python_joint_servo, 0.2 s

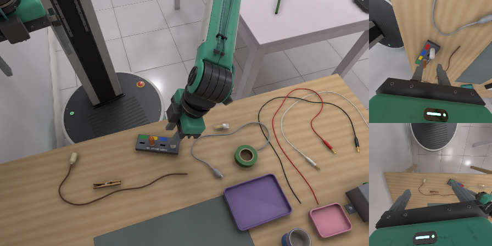R joints 110 22 -137 126 82 -48 100, 408 -117 300, 0 0 -100, 0 100 0, 110. L joints 41 22 -62 68 70 -70 -74, 592 84 89, -12 -39 -91, 96 -29 0, 34. Torso joints 888. Camera 874 -44 684, -43 25 -87, 49 87 1
right.servo_j([1.916, 0.384, -2.394, 2.205, 1.426, -0.835, 1.741])
right.gripper.move(0.110)
left.servo_j([0.721, 0.385, -1.089, 1.194, 1.228, -1.221, -1.286])
left.gripper.move(0.034)
torso.move(0.888)

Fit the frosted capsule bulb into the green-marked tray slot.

right.servo_j([1.916, 0.385, -2.394, 2.204, 1.426, -0.835, 1.741])
left.servo_j([0.715, 0.380, -1.089, 1.179, 1.225, -1.209, -1.296])
